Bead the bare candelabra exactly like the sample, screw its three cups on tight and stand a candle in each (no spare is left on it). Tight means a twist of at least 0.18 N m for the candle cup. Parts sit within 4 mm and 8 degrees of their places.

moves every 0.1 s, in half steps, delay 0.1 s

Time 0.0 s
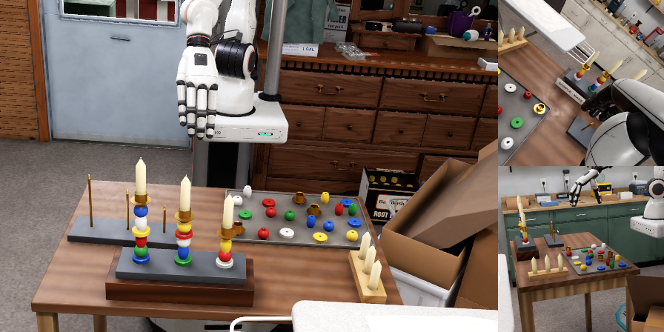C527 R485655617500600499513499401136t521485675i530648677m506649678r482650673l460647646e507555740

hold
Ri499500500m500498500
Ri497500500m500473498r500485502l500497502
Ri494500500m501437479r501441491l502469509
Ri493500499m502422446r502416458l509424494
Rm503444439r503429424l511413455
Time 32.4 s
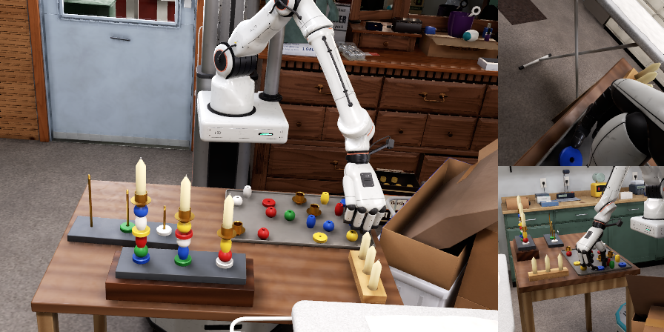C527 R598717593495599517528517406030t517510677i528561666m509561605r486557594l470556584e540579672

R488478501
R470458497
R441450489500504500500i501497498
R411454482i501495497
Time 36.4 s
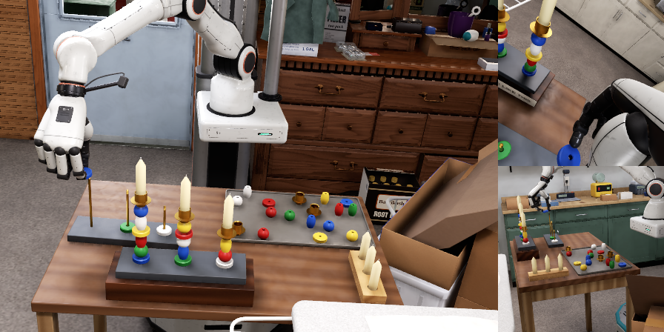C527 R414672555501599517495517402027t517513677i530561666m509561605r486557594l470556584e464585663

R504496502
R506496503
hold
hold
hold
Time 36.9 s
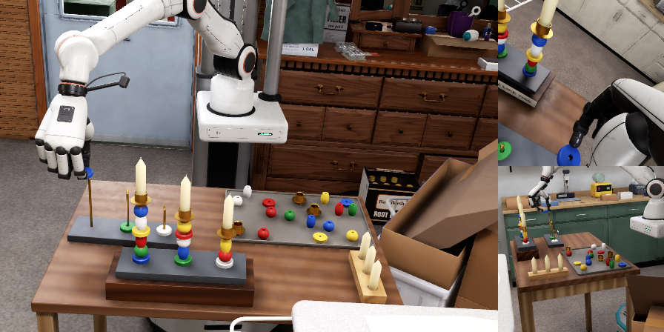C527 R415671555501599517495517402027t517513677i530561666m509561605r486557594l470556584e464585664

R503498508494500501500
R504496517488500503500
R505492527484500502500
R507494531479500504500
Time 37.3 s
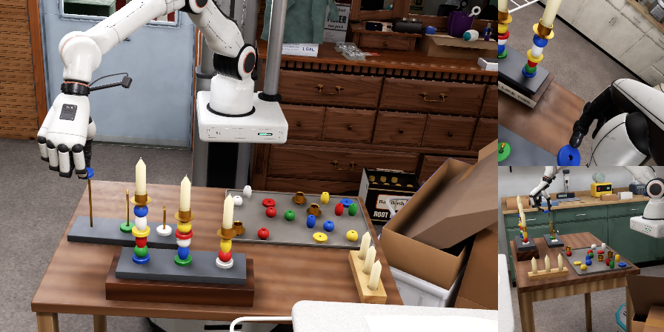C527 R415671558499600509495509401027t517513677i530561666m509561605r486557594l470556584e466579669

R507496527481500504500
R506498521486500502500
R503502510
R501506506
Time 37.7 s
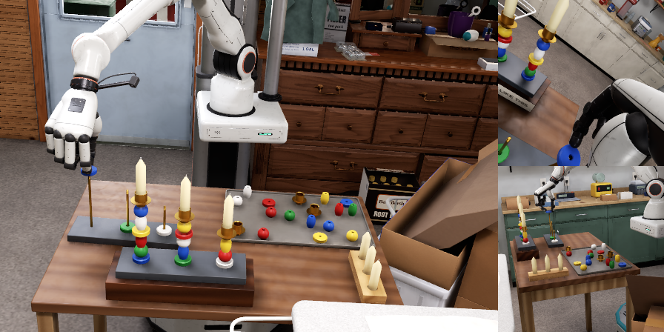C527 R416671561497600498495498400027t517513677i530561666m509561605r486557594l470556584e469573675

R502508502
R502510502
R502510502
R502508502
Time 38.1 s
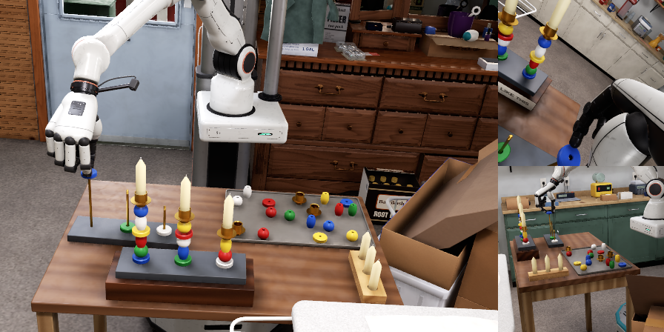C527 R416674561497600499495499400027t517513677i530561666m509561605r486557594l470556584e468573675

hold
hold
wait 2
R500522504499500492500
R498548504498500484500
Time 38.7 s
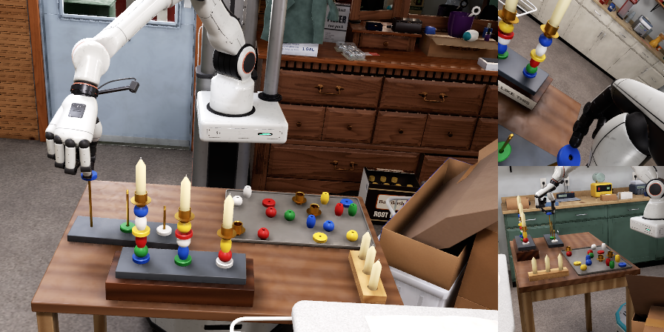C527 R416675561498600499495499400027t517513677i530561666m509561605r486557594l470556584e467575674

R494566503499500478500
R494570503499500476500
R494572503499500476500
R494574503499500476500
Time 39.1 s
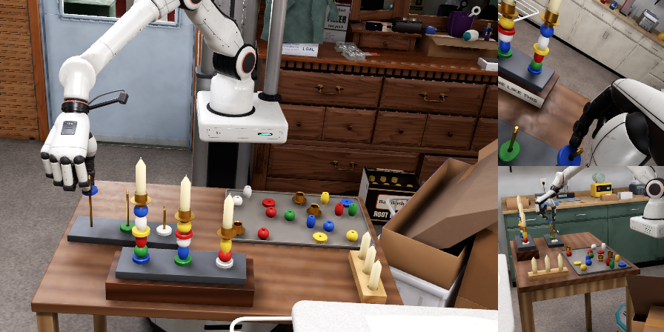C527 R415692561517599499495499400026t517513677i530561666m509561605r486557594l470556584e458585668

R498574504498500486500
R502570504496502496500
R504558502498502500500
R504548502
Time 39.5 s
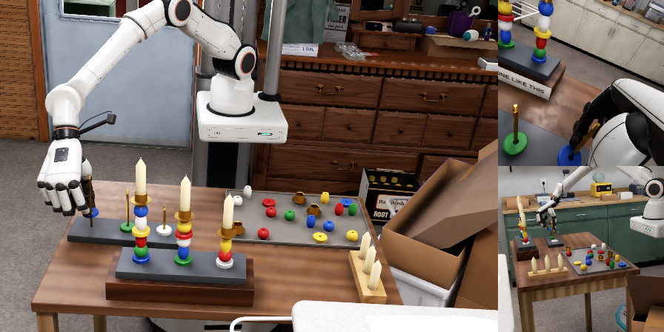C527 R415705561524597498495499400026t517513677i530561666m509561605r486557594l470556584e453594664

R502524502
hold
Ri499496497
Rt501505500i499495497
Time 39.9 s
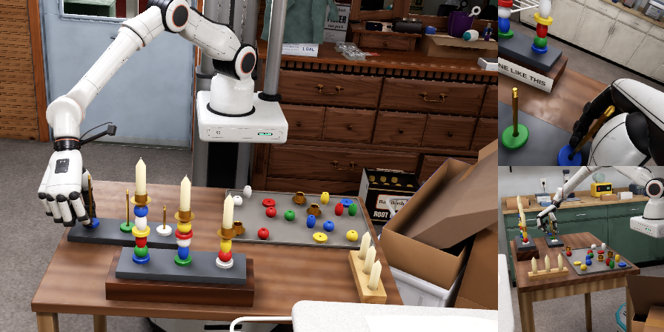C527 R415710561523597498495499400026t518513677i530561666m509561605r486557594l470556584e452595663

Rt499490499
Rt498489499i499495497
Rt498489499
Rt497491499i499496497
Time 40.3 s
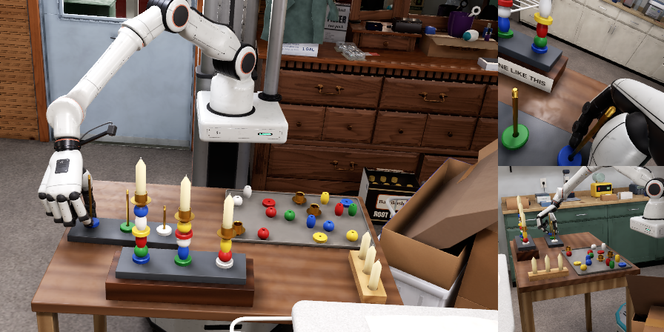C527 R415710561523597498494499400033t517506676i530559665m509561605r486557594l470556584e453595663

Rt496492499
Rt496493499
Rt497493499
R499502506t497493499
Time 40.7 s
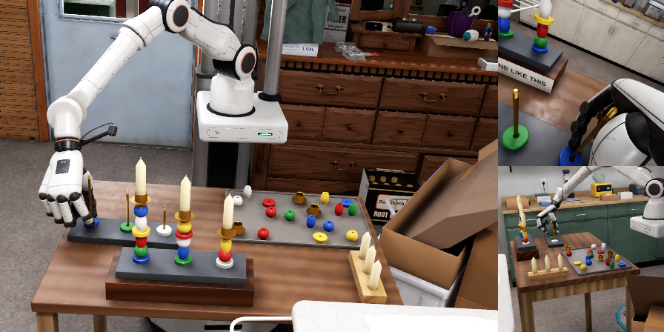C527 R416710561523597498494499400039t515500675i531559665m509561605r486557594l470556584e453595663

Rt497494499
Rt499498500
Rt501501500i498497498
hold
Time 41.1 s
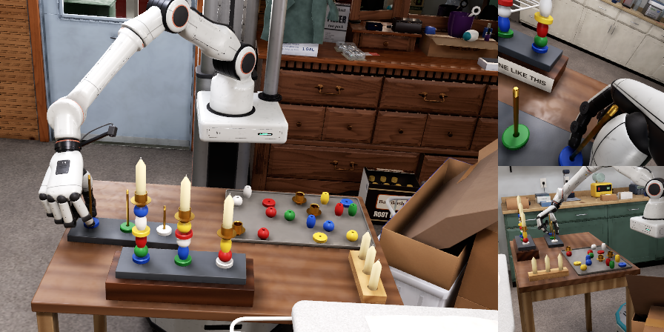C527 R416710561524597498494499400045t512494675i531559665m509561605r486557594l470556584e452595663

Rt500502500
Rt501502500
Rt508507502i501505503
R500498502t508512502i499522510
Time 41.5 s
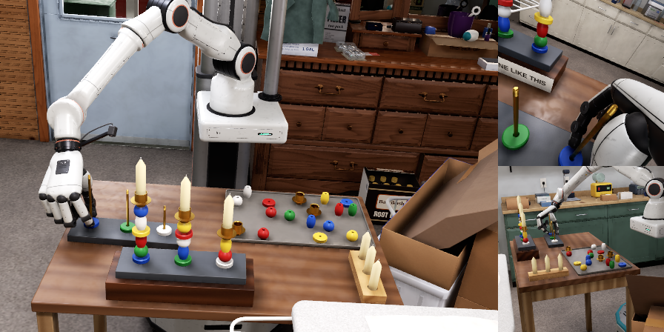C527 R415710561524597497494499400043t514496675i531559665m509561605r486557594l470556584e452595663

R500492500t506515502i490536513
R502468500t503505501i490527509
R502440500t502514501i493504500m500500497r500500497l500500498
R502410502t502524499i501484494m500499495r500500496l501500496
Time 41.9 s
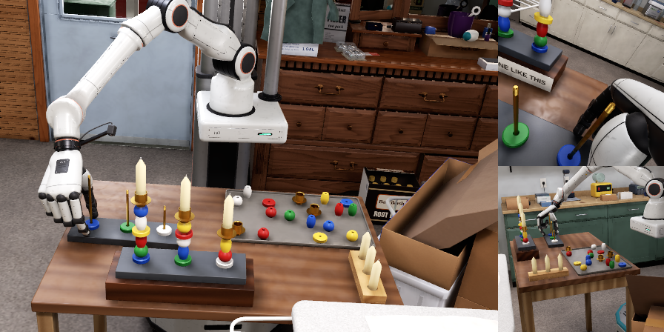C527 R415707561523597497494498400049t521506677i523592678m509561605r486557594l470556584e453592665

R506396503t501532498i503477492r500500496
R518392502500496500500t500501499i498513503m500501503r500500502l500499502
R536404502500492498500t499495500
R568438502500488496500t500508499i498509503m500501502r500500502l500500502
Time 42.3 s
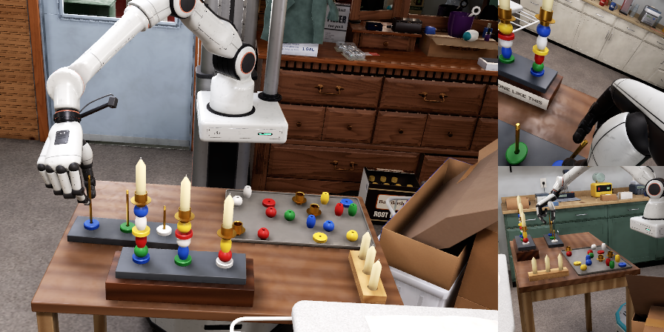C527 R418685562523597497496498400026t522525676i523584675m509561603r486557592l470555583e459582670

R596476507503482494500t501525497i501488497m500500496r500501496l501501497
R612502509503480492500t500505500i499504500m500500501r500500501l501500501
R612510509501480492500t500500501i499511502
R611516515501480492500t499496502m500500503
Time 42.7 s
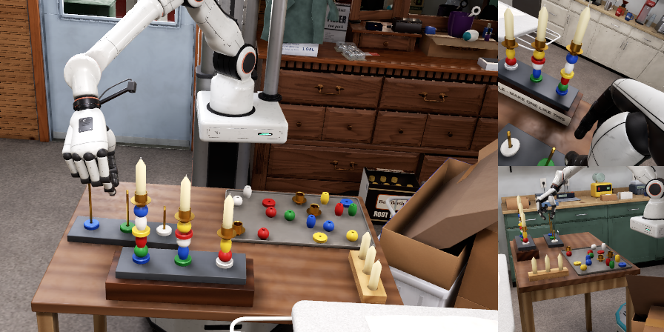C527 R439681563527596501509498400017t522537675i522589676m509562604r486557592l470555583e467577671

R609516518501480492500
R608518522501480492500
R607518528501480492500
R603518532503482492500
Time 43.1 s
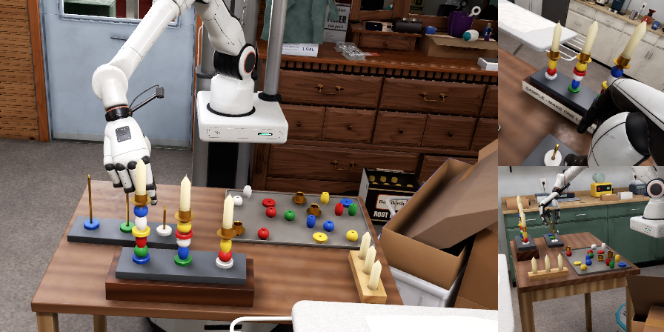C527 R462685567531595505523498403022t521536677i522597678m509562605r486557594l470555585e473574671

R603518536503482492500
R602522542501482492500
R599522546501484492500
R595522551503484494500
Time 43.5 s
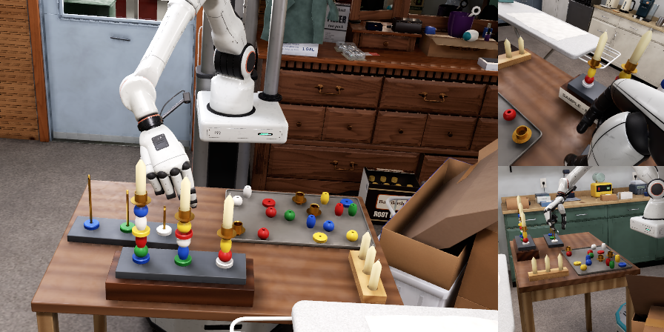C527 R485690575534594511536498407022t521536677i522597678m509562605r486557594l470555585e480571672

R592522555503484494500
R592524559503484494500
R592526561503484494500
R588524560503486494500
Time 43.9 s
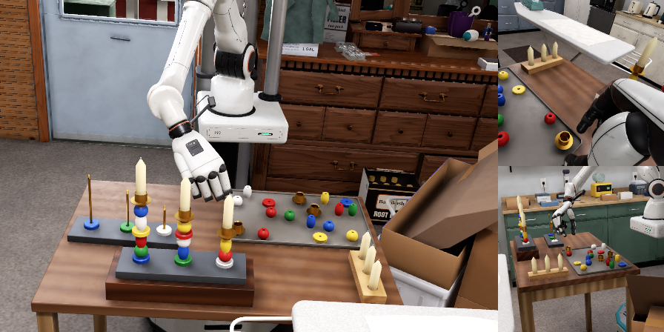C527 R506696587535592516547498412022t521536677i522597678m509562605r486557594l470555585e486568674

R588524560503486494500
R586524560503486494500
R582526558503486494500
R562530543503490494500
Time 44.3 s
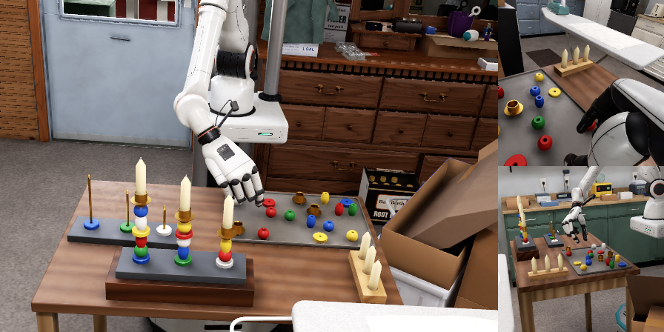C527 R525701600535591522556498417022t521536677i522597678m509562605r486557594l470555585e492567674

R539528527502494496500
R517516514
R504504504
hold
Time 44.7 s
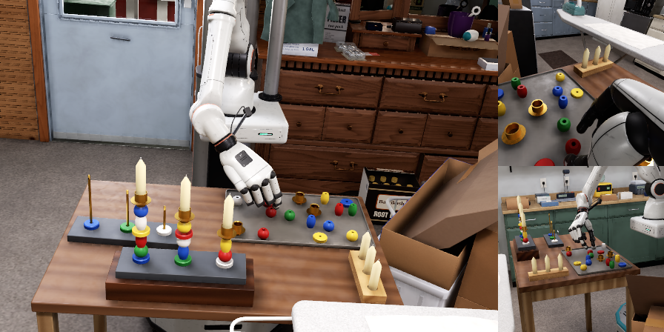C527 R533706605536590524559498420022t521536677i522597678m509562605r486557594l470555585e494568672

hold
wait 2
R498498502
R496498502
hold
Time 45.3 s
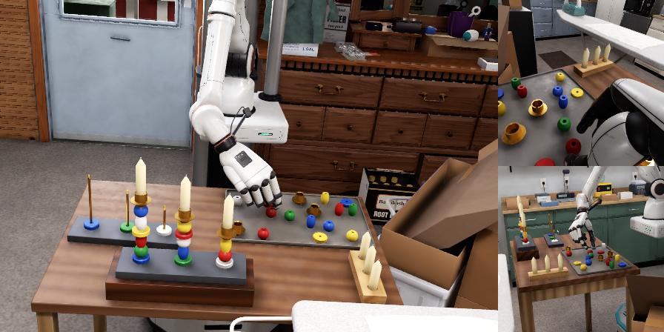C527 R532706605536590524559498419022t521536677i522597678m509562605r486557594l470555585e494568672

hold
hold
R510516499
R519532496500500498500
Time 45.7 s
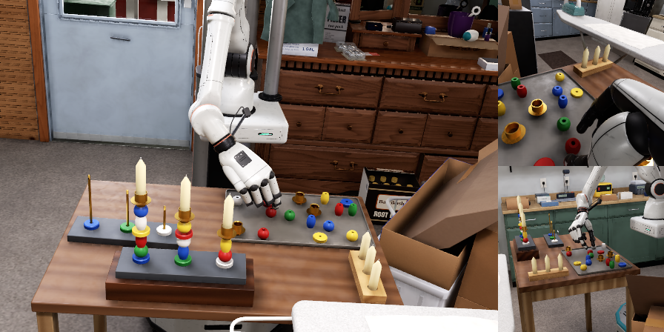C527 R533708605536590524559498419022t521536677i522597678m509562605r486557594l470555585e494569671

R516536498
R506530501
R500518502
hold
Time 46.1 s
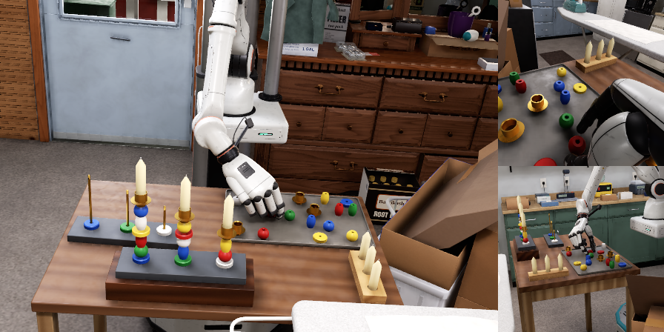C527 R535714604537590525559498420022t521536677i522597678m509562605r486557594l470555585e494573665

hold
hold
Rt500506500i499496500
hold
Ri500495500
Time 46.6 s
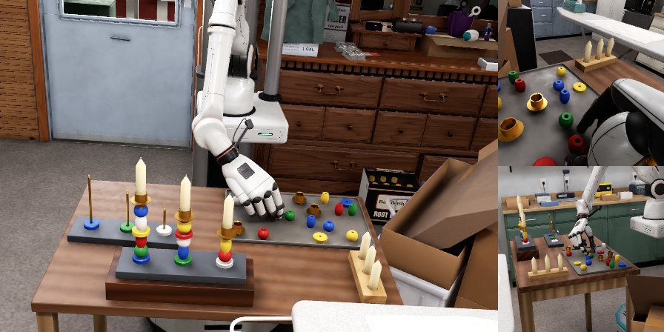C527 R535714604537590524559498419019t521539677i521596678m509562605r486557594l470555585e494573666

Rt500505500i500495500
Rt500504500i501495500
Rt500504500i500495500
Rt500502499i500497499
